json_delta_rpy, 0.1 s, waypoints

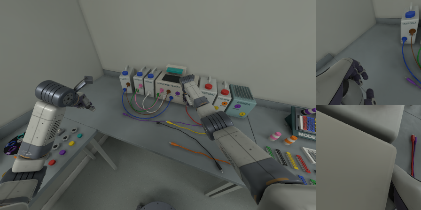R 737 -216 37, 36 26 -89, -41 -81 -41, 0, tips 14 40 103, 18 63 108, 6 45 63, -10 43 56, -22 42 51. L 528 342 196, 20 -22 -96, -74 -67 -1, 12, tips 17 -28 106, 17 -67 108, 6 -43 74, -10 -40 66, -21 -39 60. Base. Head 0 43. Camera 129 1 582, 73 0 -68, 0 -100 0

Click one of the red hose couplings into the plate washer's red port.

{"right": {"position": {"x": 8.0, "y": -1.6, "z": 4.0}, "rotation": {"roll": 13.7, "pitch": -5.4, "yaw": -0.5}, "thumb": {"thumb_x": 7.9, "thumb_y": 23.2, "thumb_z": -18.0}, "index": {"index_x": 7.2, "index_y": -31.6, "index_z": -23.2}, "middle": {"middle_x": 0.0, "middle_y": 0.0, "middle_z": -0.1}, "ring": {"ring_x": -0.1, "ring_y": 0.2, "ring_z": 0.0}, "little": {"little_x": 0.6, "little_y": -0.5, "little_z": 0.4}}, "left": {"position": {"x": 2.7, "y": -0.1, "z": -1.5}, "rotation": {"roll": -0.1, "pitch": 0.1, "yaw": 0.0}, "thumb": {"thumb_x": 0.1, "thumb_y": 0.3, "thumb_z": -0.3}, "index": {"index_x": 0.0, "index_y": 0.0, "index_z": 0.1}, "middle": {"middle_x": 0.0, "middle_y": -0.3, "middle_z": -0.6}, "ring": {"ring_x": 0.0, "ring_y": 0.0, "ring_z": -0.5}, "little": {"little_x": 0.2, "little_y": 0.1, "little_z": 0.0}}, "base": {"forward": 0.1, "left": -0.3, "turn_left": 0.0}, "head": {"pan": 0.3, "tilt": 0.0}}
